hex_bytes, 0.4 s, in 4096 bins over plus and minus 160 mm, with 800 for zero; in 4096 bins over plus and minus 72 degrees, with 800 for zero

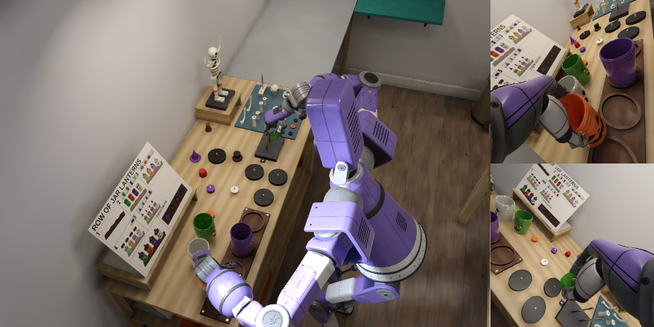R 48 1248 1186, 0 100 0, -100 0 2, 19, tips 15 23 125, 16 68 125, 6 45 63, -10 43 56. L -209 1411 684, 0 100 -2, 39 -2 -92, 76, tips 15 -3 125, 21 -97 127, 4 -92 125, -12 -92 122. Base. Camera 1552, -4 77 64, 100 6 0

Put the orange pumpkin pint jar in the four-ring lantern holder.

800800800800800800F5C800800800800800800800800800800800800B987E380A8098096A75D0800800800800800800800800800800800800800800800
